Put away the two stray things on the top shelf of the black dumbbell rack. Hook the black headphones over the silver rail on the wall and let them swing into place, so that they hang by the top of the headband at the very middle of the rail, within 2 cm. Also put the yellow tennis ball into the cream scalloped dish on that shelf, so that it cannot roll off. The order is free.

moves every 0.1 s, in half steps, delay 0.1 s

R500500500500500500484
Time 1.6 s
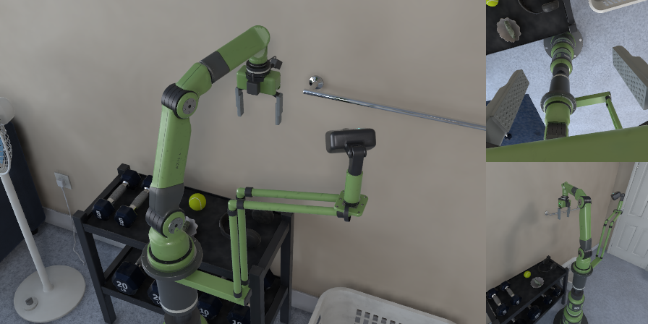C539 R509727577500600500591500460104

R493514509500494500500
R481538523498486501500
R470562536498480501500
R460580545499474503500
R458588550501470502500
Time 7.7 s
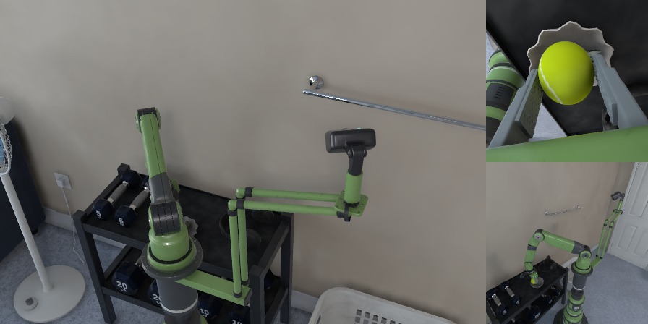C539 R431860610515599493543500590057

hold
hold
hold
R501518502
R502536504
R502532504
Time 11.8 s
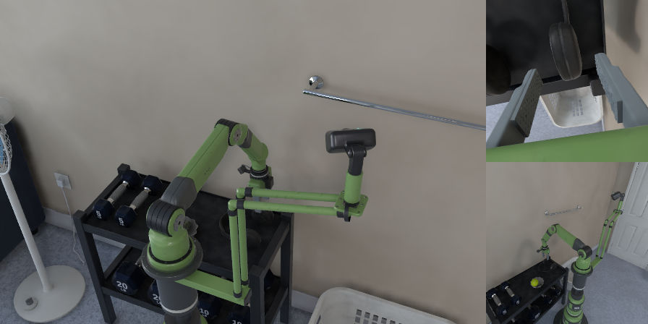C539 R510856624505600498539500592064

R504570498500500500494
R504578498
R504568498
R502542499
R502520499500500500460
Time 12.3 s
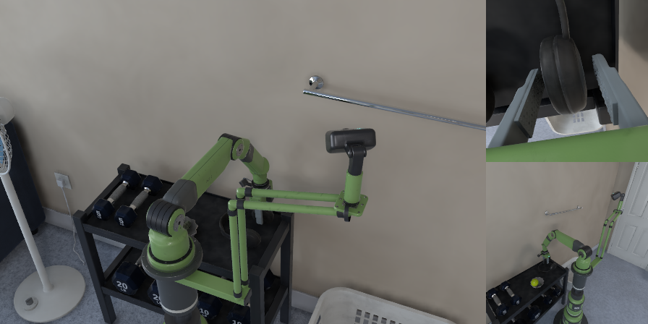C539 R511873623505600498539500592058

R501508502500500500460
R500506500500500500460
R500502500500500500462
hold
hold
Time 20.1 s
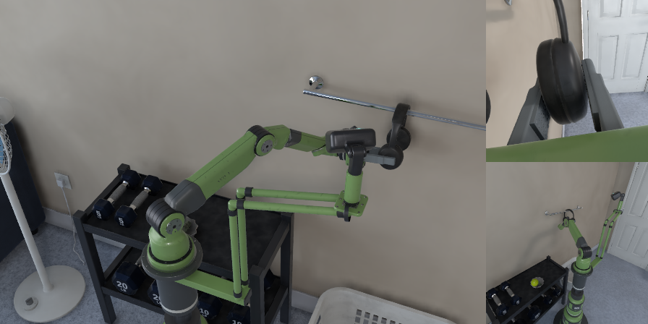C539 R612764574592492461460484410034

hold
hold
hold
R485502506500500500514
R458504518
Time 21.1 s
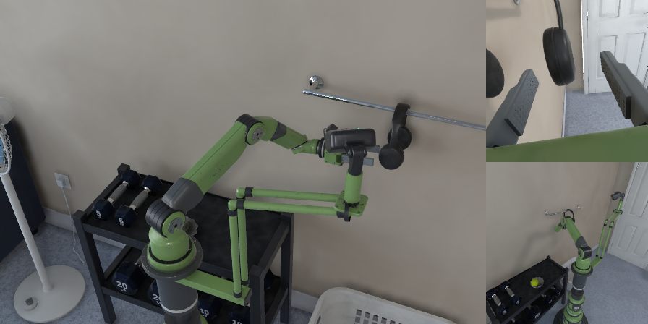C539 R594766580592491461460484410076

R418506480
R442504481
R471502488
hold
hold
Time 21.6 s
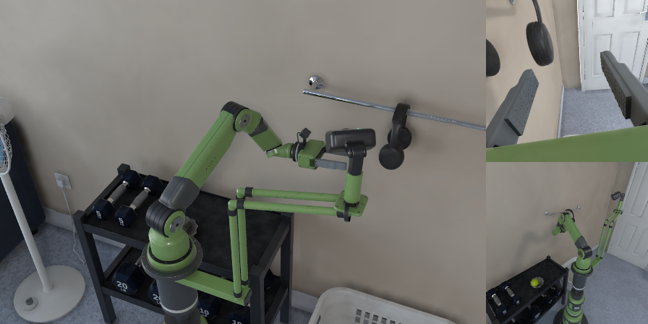C539 R576767577592491461460484410076

hold
hold
hold
hold
hold
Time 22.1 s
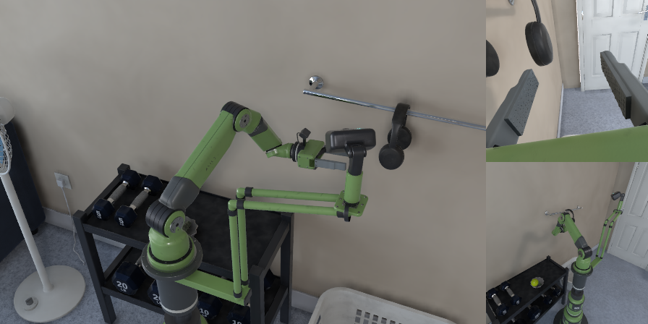C539 R576767577592491461460484410076

hold
hold
hold
hold
hold
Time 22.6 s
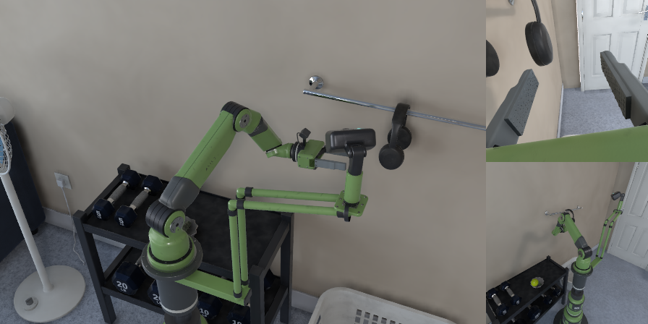C539 R576767577592491461460484410076

done
